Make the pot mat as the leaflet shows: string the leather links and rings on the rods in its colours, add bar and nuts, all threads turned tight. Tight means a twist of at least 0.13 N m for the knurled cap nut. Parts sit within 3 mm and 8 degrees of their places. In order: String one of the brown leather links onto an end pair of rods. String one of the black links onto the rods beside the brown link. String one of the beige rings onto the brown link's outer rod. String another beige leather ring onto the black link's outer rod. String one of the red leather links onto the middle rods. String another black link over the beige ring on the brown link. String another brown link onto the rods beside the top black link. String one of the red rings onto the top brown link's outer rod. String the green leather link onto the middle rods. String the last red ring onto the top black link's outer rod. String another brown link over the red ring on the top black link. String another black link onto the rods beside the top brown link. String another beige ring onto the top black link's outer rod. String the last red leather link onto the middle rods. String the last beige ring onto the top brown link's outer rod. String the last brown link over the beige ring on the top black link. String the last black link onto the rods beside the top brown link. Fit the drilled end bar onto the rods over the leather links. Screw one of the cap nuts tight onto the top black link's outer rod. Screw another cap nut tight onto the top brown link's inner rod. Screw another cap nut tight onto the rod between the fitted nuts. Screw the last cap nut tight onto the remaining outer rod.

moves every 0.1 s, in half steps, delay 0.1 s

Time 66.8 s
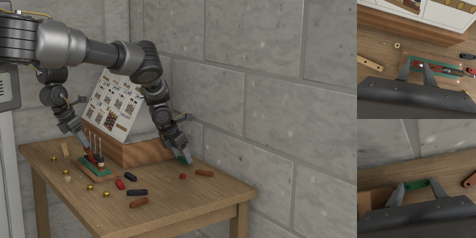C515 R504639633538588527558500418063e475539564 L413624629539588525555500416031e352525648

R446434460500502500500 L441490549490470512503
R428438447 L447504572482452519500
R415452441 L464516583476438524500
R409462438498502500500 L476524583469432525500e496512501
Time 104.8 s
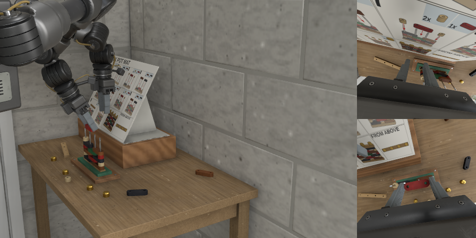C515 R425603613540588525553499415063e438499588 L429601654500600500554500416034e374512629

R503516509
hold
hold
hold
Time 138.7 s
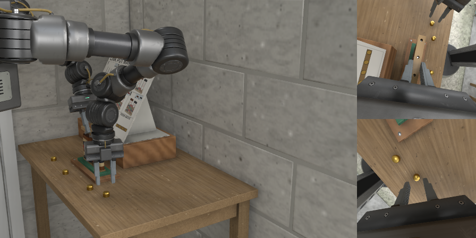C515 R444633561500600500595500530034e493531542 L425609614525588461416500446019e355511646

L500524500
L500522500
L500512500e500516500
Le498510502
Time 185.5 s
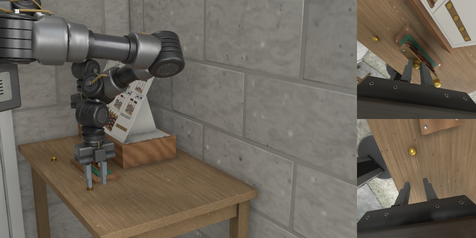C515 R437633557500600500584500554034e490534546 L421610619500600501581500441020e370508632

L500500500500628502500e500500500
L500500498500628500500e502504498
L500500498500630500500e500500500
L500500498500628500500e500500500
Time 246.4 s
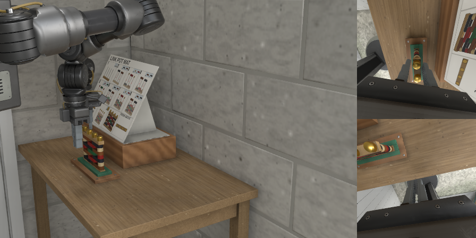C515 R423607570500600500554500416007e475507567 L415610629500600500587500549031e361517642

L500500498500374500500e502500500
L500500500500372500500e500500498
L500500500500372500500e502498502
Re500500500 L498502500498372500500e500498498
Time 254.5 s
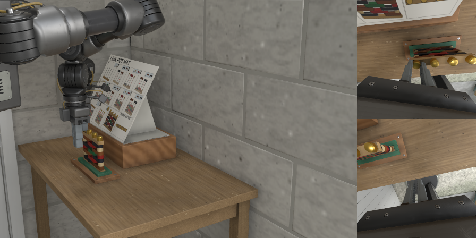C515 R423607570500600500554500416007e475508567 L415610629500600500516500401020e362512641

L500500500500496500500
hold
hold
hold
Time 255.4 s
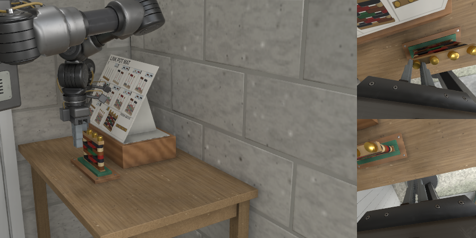C515 R423607570500600500554500416007e475508567 L415611629500600500495500400021e363511640

L500500500500526500500
hold
L500498500500502500500
L500496500
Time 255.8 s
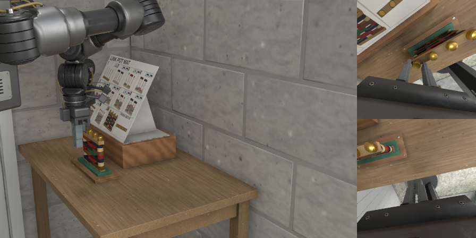C515 R423607570500600500554500416007e475508567 L415611629500600500479500402031e363510640

L500484500
L498470498500498500500
L493448495500488500500
L485434491500478500540
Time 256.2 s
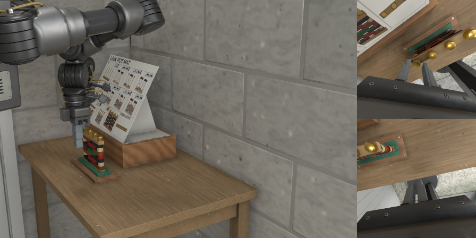C515 R423607570500600500554500416007e475508567 L415606629500600500480500402031e362506640

L472438485500468500540
L463452477500464500540
L458466475500464500538
L462478475500470500500
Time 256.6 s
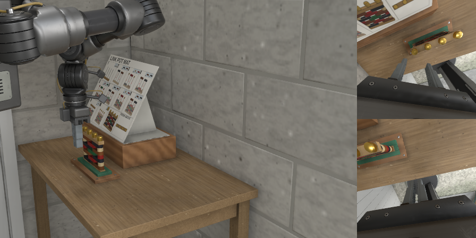C515 R423607570500600500554500416007e475508567 L410596626500600501499501400056e357500643

L472498483498478500500
L487516492498486502500
L496516497500492502500
hold
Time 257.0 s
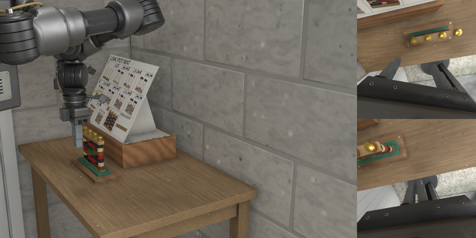C515 R422607570500600500554500416007e475508567 L405595622500600500517500401080e354501645

L500500500500500500500
L500500500
hold
R500494500500500500540 L500500500
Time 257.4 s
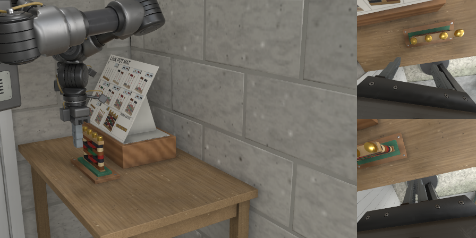C515 R423607570500600500554500416007e475508567 L405595622500600500517500402080e354501645

R500482500500500500540
R500472500500500500540
R500464500500500500540
R500464500500500500540
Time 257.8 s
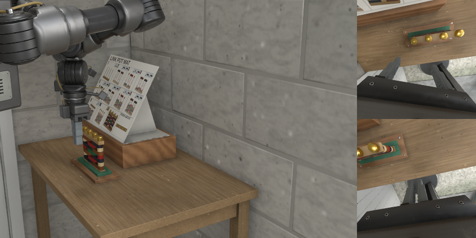C515 R423603570500600500554500416007e475503566 L405596622500600500517500401080e354501645

R498466500500500500540
R500476500500500500540
R500488498500500500540
R500498498500500500540
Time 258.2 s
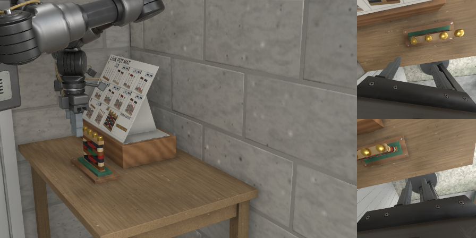C515 R423597570500600500554500416039e475498564 L405595622500600500517500401080e354501645

R500500500500500500533
hold
hold
hold
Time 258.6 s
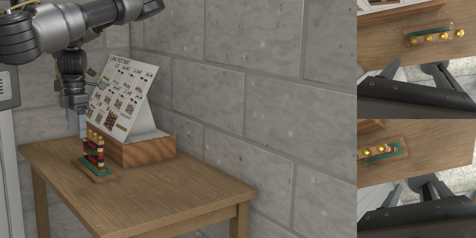C515 R423597570500600500554500416079e475498564 L405595622500600500517500401080e354501645

hold
hold
hold
hold
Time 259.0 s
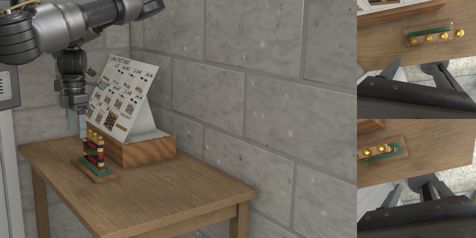C515 R423597570500600500554500416079e475498564 L405595622500600500517500401080e354501645

hold
hold
hold
hold
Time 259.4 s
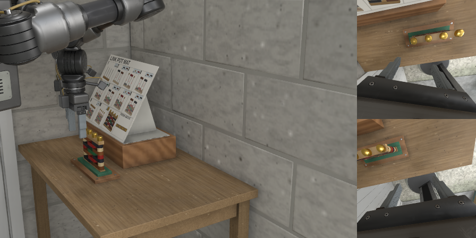C515 R423597570500600500554500416079e475498564 L405595622500600500517500401080e354501645

done
